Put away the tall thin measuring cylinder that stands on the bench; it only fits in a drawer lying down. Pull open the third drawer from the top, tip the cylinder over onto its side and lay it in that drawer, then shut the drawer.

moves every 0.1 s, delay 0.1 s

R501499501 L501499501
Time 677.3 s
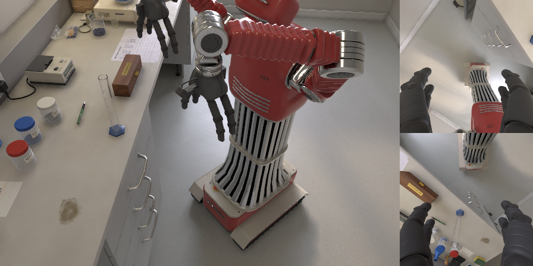C546 R465638483500600500562500422126t518426647i518574647m482574647r482426647e469603561 L503644404500600500438500578126t518574647i518426647m482426647r482574647e581606416

R500499500500500501500t500504500i500496500m500496500r500504500 L501503502500500501500
R499501499499501502500t500507500i500493500m500493500r500507500 L500509504501499503500e507508489
R497504498497502505500t500510500i500490500m500490500r500510500 L499521506502498505500t500496500i500504500m500504500r500496500e513515480
R495507497496502508500t500510500i500490500m500490500r500510500 L498535508503497508500t500493500i500507500m500507500r500492500e519523472
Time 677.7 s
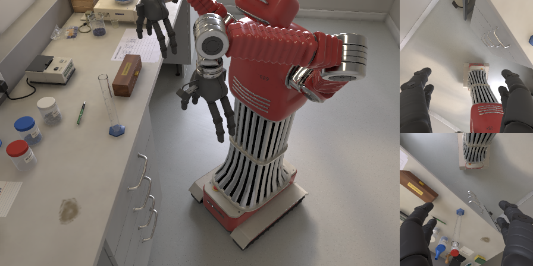C546 R464638482498600499562500421120t518432647i518568647m482568647r482432647e469603561 L503647405498600501437498578126t518574647i518426647m482426647r482574647e583607415

R494509496495503510500t500509500i500490500m500490500r500510500 L497543510503496511500t500490500i500510500m500510500r500490500e524524473
R494511496494503511500t500506500i500490500m500490500r500510500e494505509 L497547510503496512500t500490500i500510500m500510500r500490500
R493512496493503512500t500505500i500489500m500489500r500511500e492506510 L496550510503495512500t500491500i500511500m500511500r500490500
R492513496493503512500t500505500i500489500m500489500r500511500e492506509 L494550508504495512500t500493500i500511500m500511500r500489500
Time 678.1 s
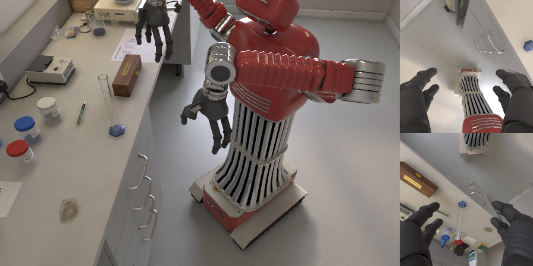C546 R460644480482598491558503419095t518443647i518554647m482554647r482446647e468604565 L500669409481598505434484573104t518560647i518440647m482440647r482560647e593618403

R493513496493504513500t500507500i500489500m500489500r500511500e492506508 L492552506505494512500t500495500i500511500m500511500r500489500
R494513496493504512500t500508500i500491500m500491500r500509500e490509507 L492552504505494512500t500495500i500511500m500511500r500489500
R494513496492503512500t500508500i500496500m500496500r500504500e489510506 L491554504504494512500t500494500i500511500m500511500r500489500
R494514497492503513500t500508500i500497500m500497500r500503500e491508506 L490552504504494512500t500493500i500511500m500511500r500489500e507532482
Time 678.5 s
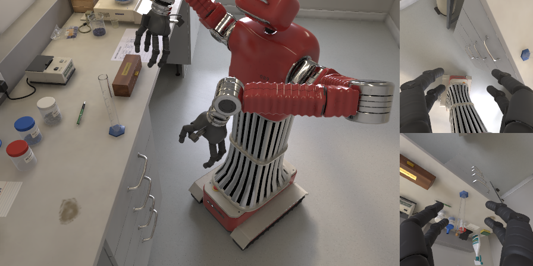C546 R457649478466593484553505416076t518451647i518543647m482543647r482457647e465606567 L497688411466594508432470567086t518554647i518452647m482452647r482549647e598625398

R494513497492503513500t500500499i500494499m500494499r500506499e493507505 L490551503505494512500t500492500i500511500m500511500r500488500e504535482
R495514497493503512500t500512499i500475496m500475496r500525496e492509502 L490549501505494511500t500491500i500512500m500512500r500488500e502538483
R494514498493503512500t500499500i500500499m500500499r500500499e492508501 L489549501505494510500t500491500i500512500m500512500r500488500e499537486
R494515499493503513500t500502500i500506500m500506500r500494500 L488550502505494510500t500491500i500505500m500505500r500495500e496534488
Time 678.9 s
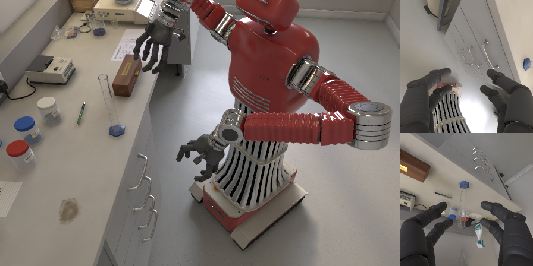C546 R454655476450583476549505413054t518460646i518530645m482530645r482470645e462610569 L492709412451587511432455558063t518544647i518465647m482465647r482535647e599639391

R495514498493502513500t500502500i500509501m500509501r500491501 L488549501505494510500t500491500i500505500m500505500r500495500e496537489
R496514499493502513500t500501500i500506501m500506501r500494501 L488550501505494510500t500490500
R496514499492502513500 L487550501505494510500t500495500
R495514499493502513500 L487549502505494510500t500494500
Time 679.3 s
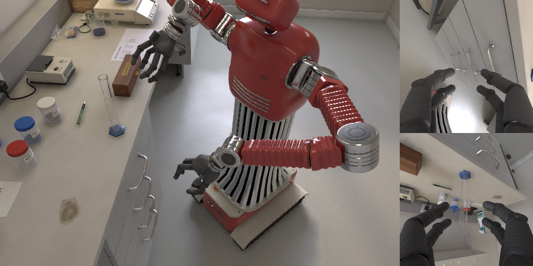C546 R451661475435570470545504411063t518460647i518540646m482540646r482460646e461611569 L486730412439578512435442549045t518532647i518471647m482471647r482529647e597654386

R495515500493502513500 L487550504506494510500t500497499i500505499m500505499r500495499
R496514499493502513500 L487548503506495509500t500493498i500511497m500511497r500489497
R496514499493502513500 L487548504506495508500t500499500i500499500m500499500r500501500
R496514500493502513500e501500483 L487548505506494509500i500496501m500496501r500504501
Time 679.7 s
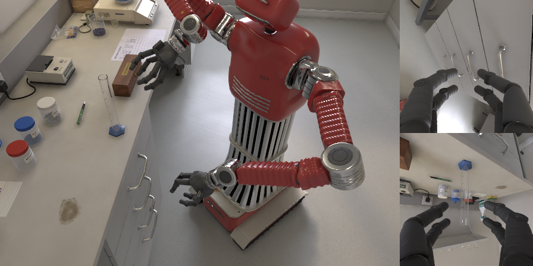C546 R448667475422553466542503409066t518459647i518541647m482541647r482459647e460611566 L480751414429569514440430538033t518526646i518478645m482478645r482522645e593671384

R496514500493502513500e501501481 L486547505506494509500
R496514500494501513500e500503478 L486547506506495509500
R495514500494501513500 L486547508506495508500r500501500
R495514500493502513500 L487548509506495508500
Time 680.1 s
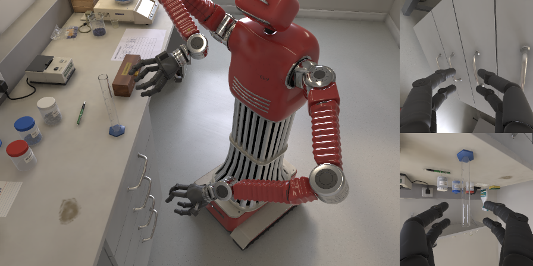C546 R446672474413534463540502408066t518459647i518541647m482541647r482459647e460612559 L474770417420558514446420527040t518528647i518472647m482472647r482528647e592697388

R496514500493502514500 L487548511507495508500
R495514500494502514500e502510465 L486549512507495509500
R495515500494501514500e506508463 L486549514507495509500
R496513500495501512500e504509468 L488546515506496508500
